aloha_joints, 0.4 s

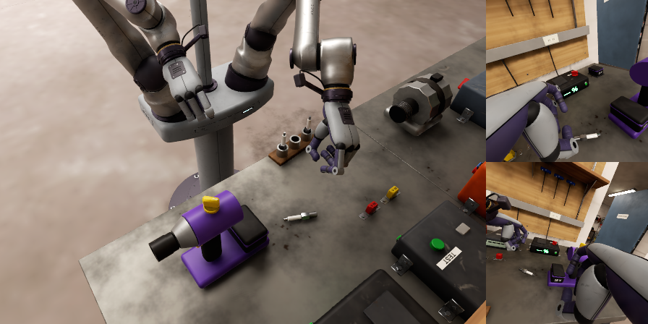R joints -14 -13 125 109 -28 -96, 408 -218 1081, 40 20 -89, 87 -39 31, 8, tips 17 30 113, 25 71 114, 5 36 99, -11 30 88. L joints -31 41 84 -31 20 46, 630 -73 1027, 3 -39 -92, -98 17 -10, 7, tips 17 -30 113, 25 -72 114, 6 -36 99, -11 -30 89. Camera 954 -498 1630, -54 37 -75, 56 83 1
[-0.541, 0.707, 1.459, -0.536, 0.357, 0.810, 0.07, 0.017, -0.030, 0.113, 0.025, -0.072, 0.114, 0.006, -0.036, 0.099, -0.011, -0.030, 0.089, -0.244, -0.229, 2.180, 1.906, -0.493, -1.678, 0.07, 0.017, 0.030, 0.113, 0.025, 0.071, 0.114, 0.005, 0.036, 0.099, -0.011, 0.030, 0.088]

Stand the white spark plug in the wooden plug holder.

[-0.585, 0.894, 1.282, -0.801, 0.612, 0.951, 0.06, 0.017, -0.030, 0.113, 0.025, -0.072, 0.115, 0.005, -0.036, 0.099, -0.011, -0.030, 0.088, -0.242, -0.229, 2.180, 1.909, -0.490, -1.680, 0.07, 0.017, 0.030, 0.112, 0.025, 0.071, 0.114, 0.005, 0.037, 0.098, -0.011, 0.030, 0.088]
